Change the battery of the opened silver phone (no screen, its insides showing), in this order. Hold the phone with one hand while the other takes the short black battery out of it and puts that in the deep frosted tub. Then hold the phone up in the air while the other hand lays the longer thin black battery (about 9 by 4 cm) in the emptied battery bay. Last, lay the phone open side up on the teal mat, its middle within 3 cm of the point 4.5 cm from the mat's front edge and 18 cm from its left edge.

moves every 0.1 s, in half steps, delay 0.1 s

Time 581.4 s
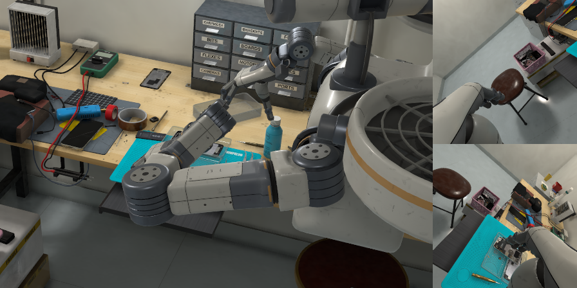C534 R531717616501600499404501528096t515488623i521606624m504606625r487607622l472604602e620684608 L487723546500600500596500471096t515512623i521394624m504394625r487393622l472396602e483673475

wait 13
R498500499
R494502498498500501500
R490502499498498501500e493508504
R485504500495498503500e488512505
R482504499495498503500e488512507
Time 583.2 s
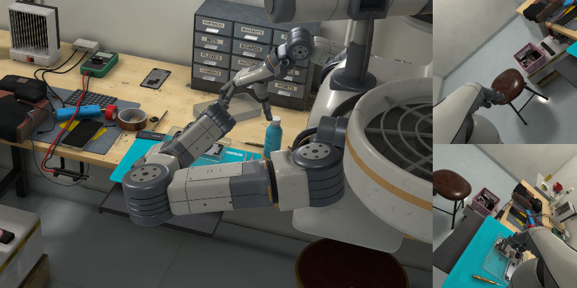C534 R530717615500600498404500528096t515488623i521606624m504606625r487607622l472604602e618686609 L487723546500600500596500471096t515512623i521394624m504394625r487393622l472396602e483673475

R476504495493496504500e483512509
R472506496493496504500e480514511
R470506495493496504500e476516511
R466506494493496504500e471516512
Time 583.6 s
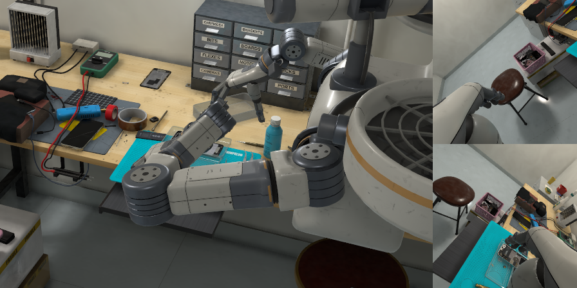C534 R524718614497600493403499525096t515488623i521606624m504606625r487607622l472604602e613688611 L487723546500600500596500471096t515512623i521394624m504394625r487393622l472396602e483673475

R462506493492494506500e469516514
R460504494492494506500e466514515
R457504496493492504500e462512516
R456504495493492504500e457510516
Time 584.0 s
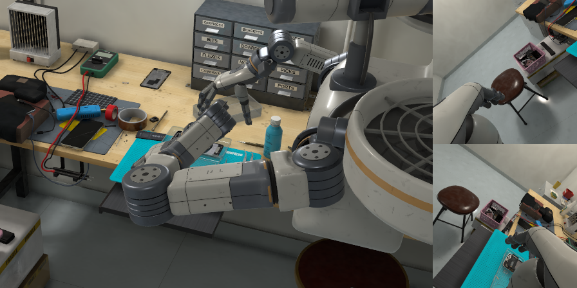C534 R516720613494599486402497521096t515488623i521606624m504606625r487607622l472604602e606691615 L487723546500600500596500471096t515512623i521394624m504394625r487393622l472396602e483673475

R454504494493492502500e457508518
R453502496495492503500e454504520
R452500500497492503500e455500518
R453498503498494501500e455496518
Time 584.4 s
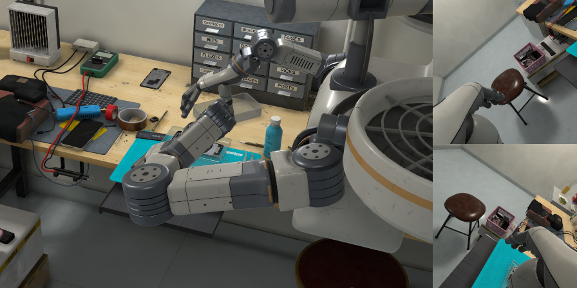C534 R505720612494598481401497515096t515488623i521606624m504606625r487607622l472604602e596692619 L487723546500600500596500471096t515512623i521394624m504394625r487393622l472396602e483673475

R455498505498494499500
R457498510501494498500
R460496515502496499500e461484518
R463494520504498499500e463478518
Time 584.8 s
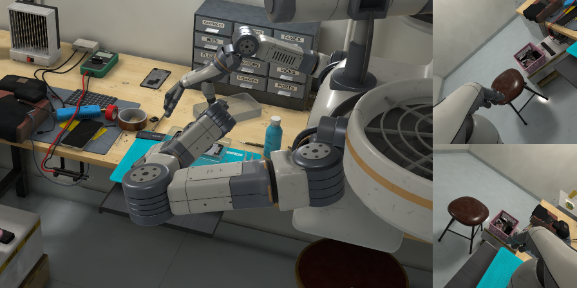C534 R496720613496598481401498510096t515488623i521606624m504606625r487607622l472604602e586689623 L487723546500600500596500471096t515512623i521394624m504394625r487393622l472396602e483673475

R465492525506500500500e466474517
R467490532507502498500e468470515
R472488538507504496500e471468514
R477486543509504497500e477468514
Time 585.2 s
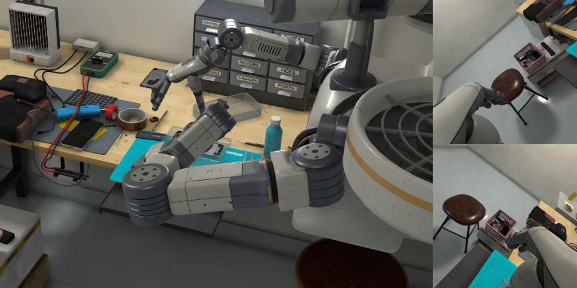C534 R488718620498599485401500510096t515488623i521606624m504606625r487607622l472604602e578683627 L487723546500600500596500471096t515512623i521394624m504394625r487393622l472396602e483673475

R481484549509506498500e481466513
R486482554509508498500e486466511
R491480558509510498500e489466509
R497480560509510497500e493466508
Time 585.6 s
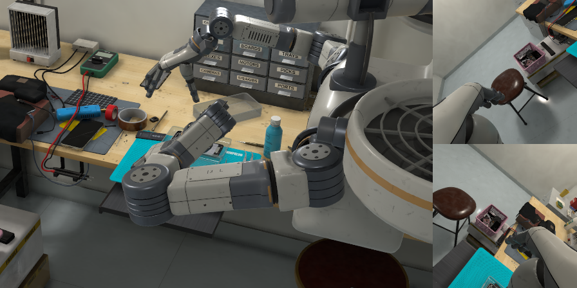C534 R485715631500600492401501515096t515488623i521606624m504606625r487607622l472604602e575675629 L487723546500600500596500471096t515512623i521394624m504394625r487393622l472396602e483673475

R500480561509512498500e496468507
R504478562509514498500e498470506
R507478561509514498500e501472504
R510480557508512500500e505476504
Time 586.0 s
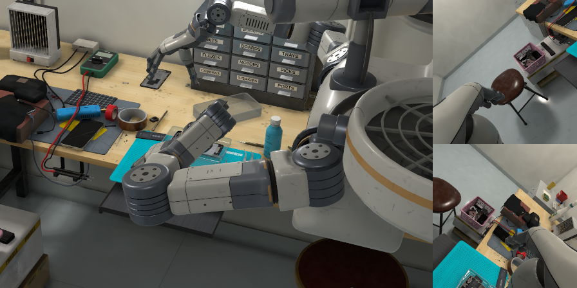C534 R485710645501600498403502525096t515488623i521606624m504606625r487607622l472604602e574669630 L487723546500600500596500471096t515512623i521394624m504394625r487393622l472396602e483673475

R513480554506512500500e508478502
R516480551506512500500e503480503
R515482548504512499500e506480502
R514484542504512501500e506484502
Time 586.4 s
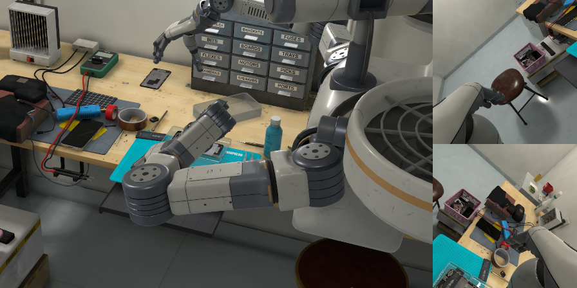C534 R488706657501600503406500533096t515488623i521606624m504606625r487607622l472604602e575664631 L487723546500600500596500471096t515512623i521394624m504394625r487393622l472396602e483673475

R516486538504510501500e508490500
R515488532504508501500e506490502
R513490527502506501500e504490501
R509492519502506501500
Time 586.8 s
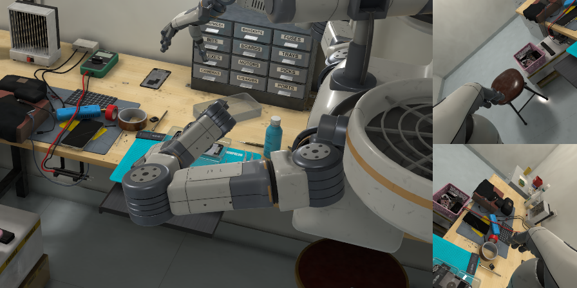C534 R491703665501600506408499540096t515488623i521606624m504606625r487607622l472604602e576662631 L487723546500600500596500471096t515512623i521394624m504394625r487393622l472396602e483673475

R506496514
R504498507
hold
hold
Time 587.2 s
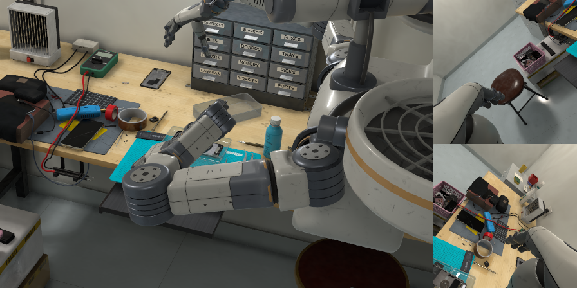C534 R492702668501600506409498542096t515488623i521606624m504606625r487607622l472604602e577662631 L487723546500600500596500471096t515512623i521394624m504394625r487393622l472396602e483673475

hold
R500504500 L500504500
R500512500e500510500 L500512500e500512500
R500522500500502500500e500522500 L500522500e500524500
R500530500e500532500 L500530500e500532500
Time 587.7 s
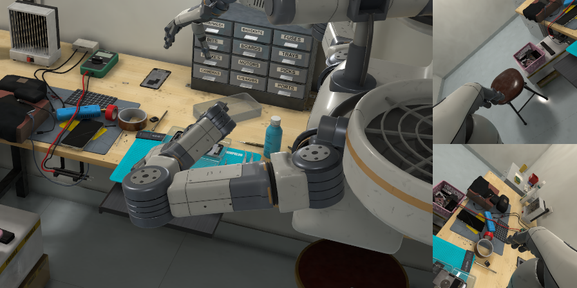C534 R492705668501600506409498542096t515488623i521606624m504606625r487607622l472604602e577664631 L487726546500600500596500471096t515512623i521394624m504394625r487393622l472396602e483676475

R500538500e500536500 L500538500e500536500
R500546500e500538500 L500546500e500542500
R500550500e500542500 L500550500e500548500
R500548500e500546500 L500548500e500548500
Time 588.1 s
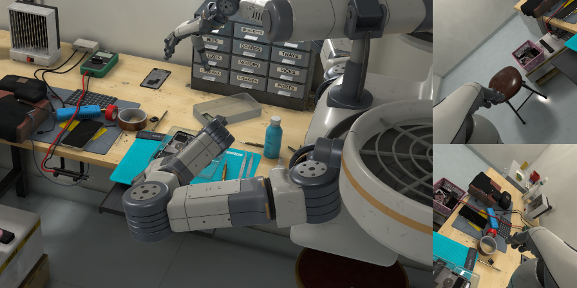C534 R493715668501600506410498543096t515488623i521606624m504606625r487607622l472604602e577673631 L487736546501600500596499471096t515512623i521394624m504394625r487393622l472396602e483685475

R500544500e498546499 L500544500e500544500
R500544500e498544499 L500544500e500542500
R500540500e498540499 L500540500e500540500
R500540500e500540500 L500540500e500540500
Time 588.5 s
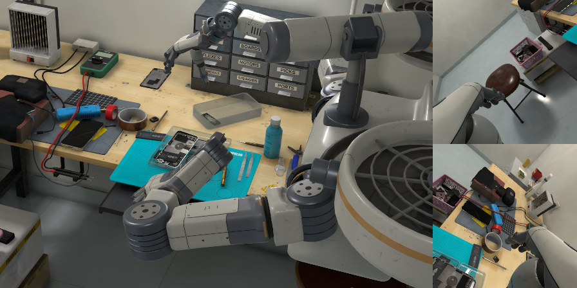C534 R493724668501600506410498543096t515488623i521606624m504606625r487607622l472604602e577682631 L487745546501600500596499471096t515512623i521394624m504394625r487393622l472396602e483694475

R500538500e500540500 L500538500e500538500
R500538500e500538500 L500538500e500538500
R500538500e500536500 L500536500e500538500
R500536500e500538500 L500536500e500538500
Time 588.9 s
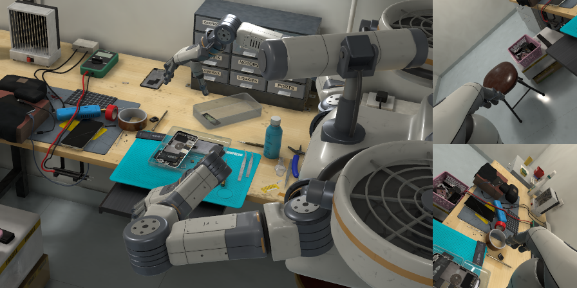C534 R492733668501600506410498543096t515488623i521606624m504606625r487607622l472604602e577691631 L487753546500600500596500471096t515512623i521394624m504394625r487393622l472396602e483703475

R500540500e500540500 L500540500e500540500
R500540500e500538500 L500540500e500538500
R500538500e500538500 L500538500e500538500
R500536500e500538500 L500536500e500536500
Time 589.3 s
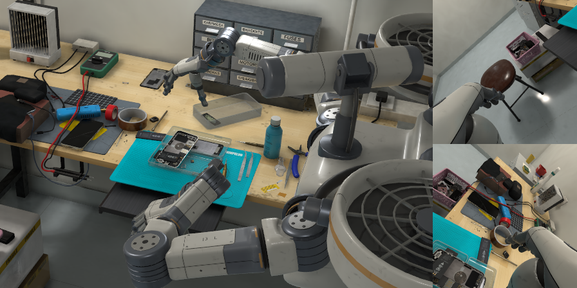C534 R492741668501600506410498543096t515488623i521606624m504606625r487607622l472604602e577699631 L487762546500600500596499471096t515512623i521394624m504394625r487393622l472396602e483711475

R500534500e500536500 L500534500e500536500
R500538500e500536500 L500536500e500538500
R500538500e500538500 L500538500e500538500
R500538500e500538500 L500540500e500538500
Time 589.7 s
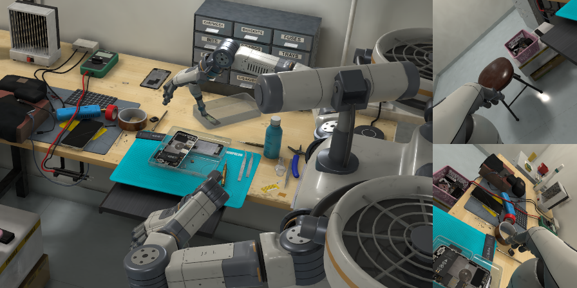C534 R492749668501600506410498543096t515488623i521606624m504606625r487607622l472604602e577707631 L487770546501600500596499471096t515512623i521394624m504394625r487393622l472396602e483720475

R500536500e500536500 L500538500e500536500
R500534500e500536500 L500534500e500534500
R500536500e500536500 L500534500e500536500
R500536500e500534500 L500534500e500536500
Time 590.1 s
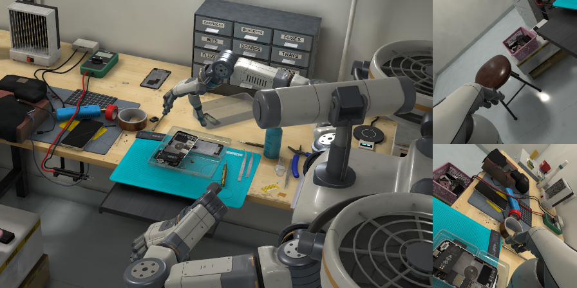C534 R493757668501600506410498543096t515488623i521606624m504606625r487607622l472604602e577715631 L487778546500600500596500471096t515512623i521394624m504394625r487393622l472396602e483727475

R500534500e500536500 L500536500e500536500
R500532500e500536500 L500532500e498534499
R500526500e498536499 L500526500e498532501
R500514500e498526499 L500516500e498520499
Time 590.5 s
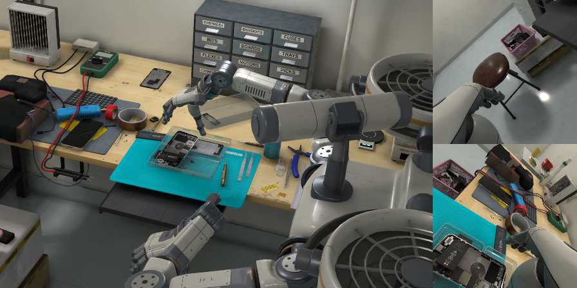C534 R492764668501600506410498543096t515488623i521606624m504606625r487607622l472604602e577723631 L487785546500600500596500471096t515512623i521394624m504394625r487393622l472396602e483735475

R500506500 L500506500
hold
R500502500
hold
hold
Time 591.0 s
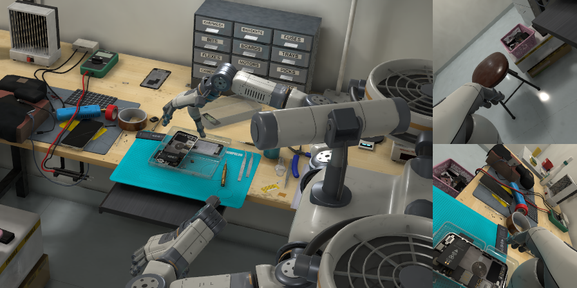C534 R492765668501600506410498543096t515488623i521606624m504606625r487607622l472604602e577724631 L487786546500600500596500471096t515512623i521394624m504394625r487393622l472396602e483736475

R500502500t500501500r500499500l500499500 L473496506502498513500t500496501i500504501m500505500r500505500l500503502
R500504500 L446490513503498526500
R500506500t500507502i500496501m500497500r500499500 L433484515502498534500i500504501m500505500r500505500l500503502
Rt500501501i500498501m500498500r500499500l500498501 L429482512503496539500t500495501i500503501m500500501l500502501
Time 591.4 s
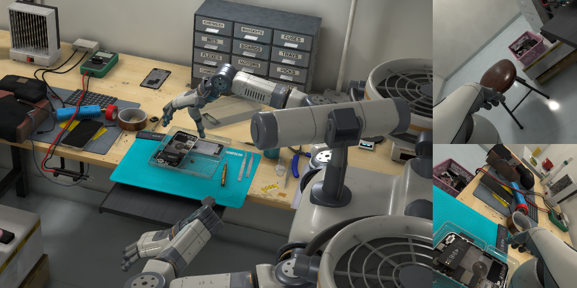C534 R492765668501600506410498543096t515490624i521604625m504606625r487606622l472603602e577725631 L477784548485599501595515472095t515508624i521399625m504399625r488398622l472399604e482735476

R500504500 L430478510501496540500t500498500i500501500m500501500
R500504500m500499500r500499500l501498502 L433476507499498537500e498482514
R500504500 L438474504499498539500e497478511
R500504500501500498500i500499500r500499500 L441472501497496539500
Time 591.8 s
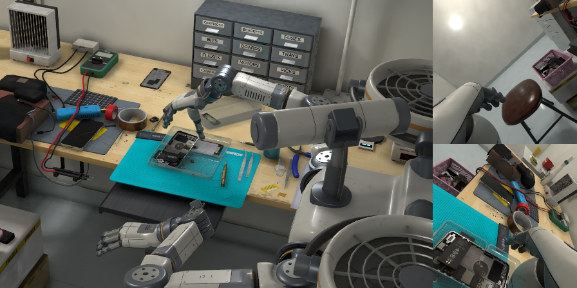C534 R493766668501600506410498543096t515490624i521604625m504604625r488604622l472601604e577725631 L461778550456590501587542474091t515506624i521400625m504400625r488399622l472400605e482731479

R500506500m500499500l500501500 L444470498495496538500
R499506502t500501500r500499500 L449468497493498538500
R499504502m500499500 L455466497493498538500
R500504500t500501500i500499500m500499500r500499500l499500500 L459466496491496537500
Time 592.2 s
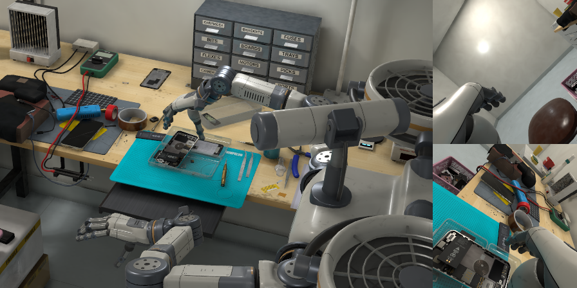C534 R493767668502600506410499543096t515491624i521603625m504603625r488603622l473601604e576725631 L448770549433574496572564473091t515506624i521400625m504400625r488399622l472400605e482729481

R500506500m500499500r500499500 L462466495491496537500
R500506500t500501500m500499500r500499500 L466464496488496538500
R500506500m500499500r500499500 L470464495488496538500
R500506500i500499500m500499500r500499500 L475466494487496536500e502516501
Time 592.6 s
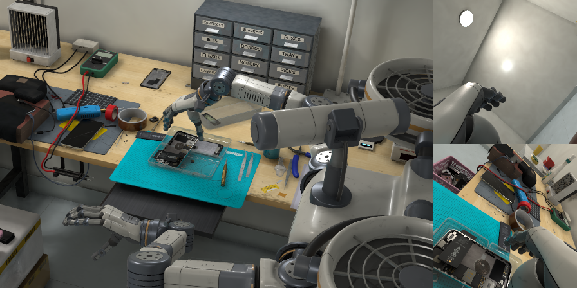C534 R492768668502600506410499543094t515492624i521601625m504602625r488602622l472599605e576725631 L440762548415551489552580470091t515506624i521400625m504400625r488399622l472400605e482727485

Rt500501500m500499500r500499500l500501499 L479466494487496536500e502528492
R500504500i500499500m500498500r500499500l500501500 L483468493485496535500e503528497
R502506501r500499500 L487466496485496535500e503524497
R500506500t500501500i500499500r500499500 L490466497485496535500e503520497
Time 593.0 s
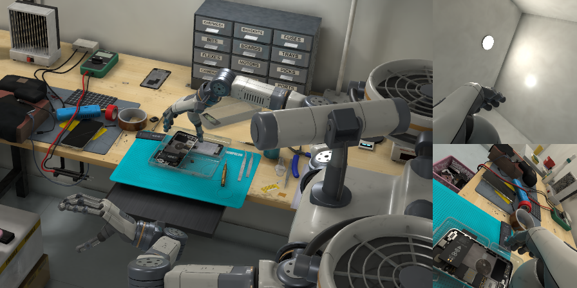C534 R493769668502600506410499543092t515493624i521600625m504600625r488601622l472600605e577726631 L436753547405525482530587462091t515506624i521400625m504400625r488399622l472400605e483733484

R500506500r500499500 L494466498485496535500e503516503
R500506500t500501500i500499500m500499500r500498500l500499500 L498470499483496535500e504518501
R500506500 L501472502483496535500e505524497
R500506500t500501500i500499500m500499500l500499501 L504474501483496535500e506524495
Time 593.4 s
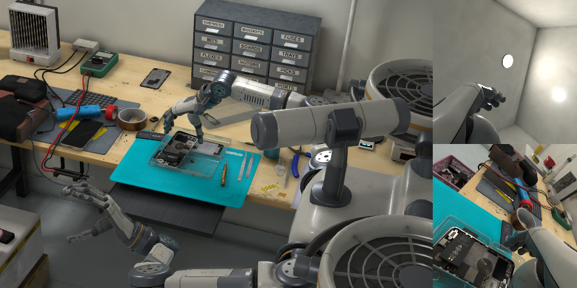C534 R493771668502600506410499543089t515494624i521599625m504599625r488599622l472599605e577726631 L435745547403497478508587452091t515506624i521400625m504400625r488399622l472400605e484737483

R500506500m500499500 L508474502483496535500e506524495
R500506500t500501500i500499500m500499500r500499500 L511476505481496534500e506522495
R500506500m500499500 L513478506481496534500e504514495
R499504502t500501500i500499500m500499500r500499500l500499500 L515480507481496534500e503512497
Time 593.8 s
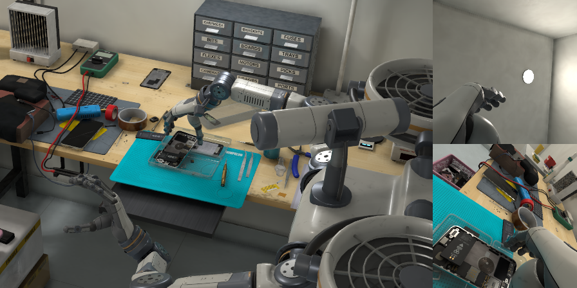C534 R493772668502600506410499543087t515496624i521598625m504598625r488598622l472599605e577726631 L437738548408469477487580441091t515506624i521400625m504400625r488399622l472400605e485742483

R499504502m500499500 L518486510481496534500e504508501
R500504500500498500500 L520486510481498534500e501506502
R500504500l501498501 L522488511481498534500e502508501
R500504500 L524492511481496534500e503510505
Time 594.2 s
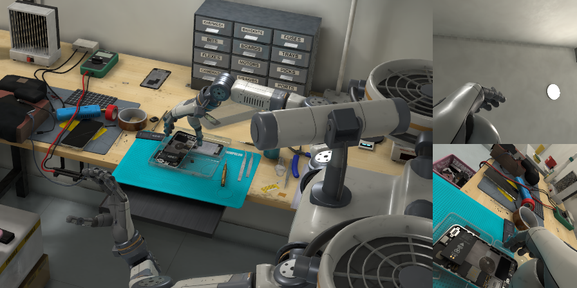C534 R493773668502600507409499542086t515496624i521597625m504597625r488598622l472597606e577726631 L442734550420443481470565430091t515506624i521400625m504400625r488399622l472400605e485744483

R500504500 L526496512481496534500e504510501
R500506500l500501500 L527500514481498534500e504510501
R500504500 L527502514482498532500e504514499
R500504500l499502499 L529506515482498532500e502508499
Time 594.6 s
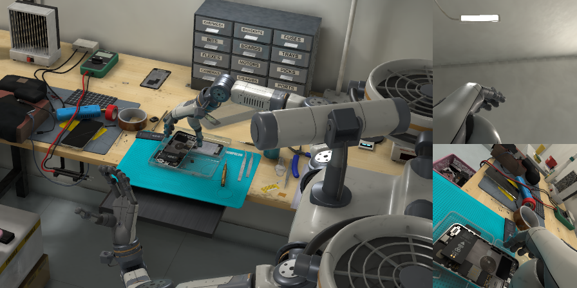C534 R493774668502600506409499542086t515496624i521597625m504597625r488598622l473597606e577726631 L449733553438422489457546422091t515506624i521400625m504400625r488399622l472400605e486746483

R500504500 L528510512481498534500e502506501
R500504500 L529510515481498534500e502506499
L531516516481498534500e504506501
R500504500 L529520513482498532500
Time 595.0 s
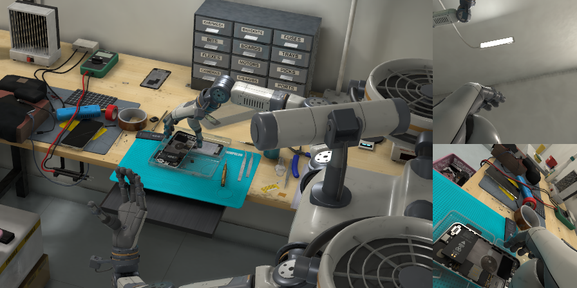C534 R493774668502600506409499542086t515496624i521597625m504597625r488598622l473595607e577726631 L456735557460408500450522416091t515506624i521400625m504400625r488399622l472400605e487747483

R500504500 L531524514481500534500e504506501
R500504500 L529526513481500534500
R500502500 L528530511480500532500
R500502500 L528532511480500532500
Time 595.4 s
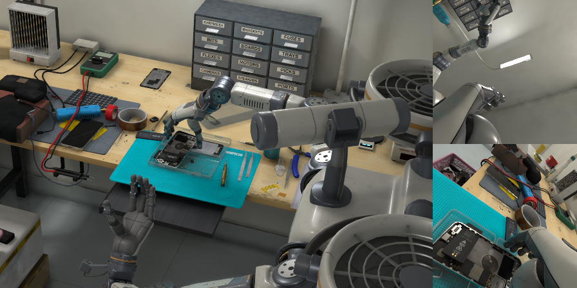C534 R493775668502600506409499542086t515496624i521597625m504597625r488598622l473595607e577726631 L464741560484402513447497415091t515506624i521400625m504400625r488399622l472400605e487748483

R500502500 L524532509483502528500
R500504500 L520526508487502523500
L511514503492500514500
R500500500 L504504501
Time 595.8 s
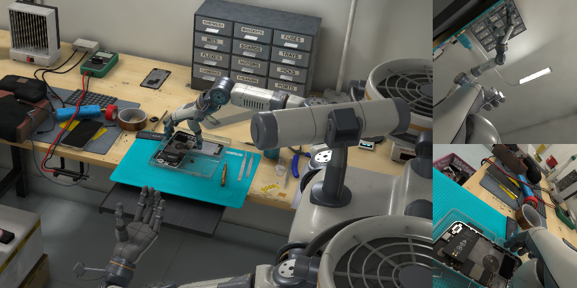C534 R493776668502600507409499542086t515496624i521597625m504597625r488598622l473595607e577727631 L469746562502403523449479417091t515506624i521400625m504400625r488399622l472400605e487747484

hold
L500500500
E502499
E519492
E547481
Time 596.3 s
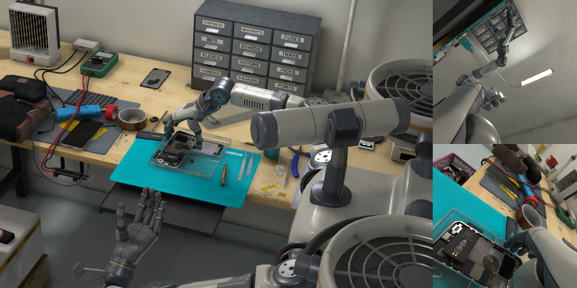C534 R493776668502600507409499542086t515496624i521597625m504597625r488598622l473595607e577726631 L469746562502403523449479417091t515506624i521400625m504400625r488399622l472400605e487747484

E577469
E591463
E584465
E557476
